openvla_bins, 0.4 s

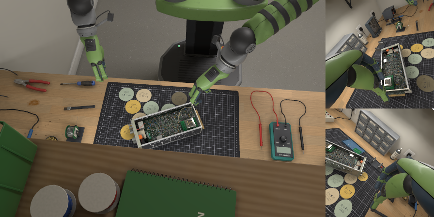R -222 -142 976, 5 44 90, 11 89 -44, 32, tips 15 17 147, 23 65 144, 6 65 144. L 150 -50 943, 4 44 90, 80 -55 23, 37, tips 15 -15 146, 23 -67 144, 6 -67 144. Camera 1027, -5 -44 -90

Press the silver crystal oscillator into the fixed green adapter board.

done
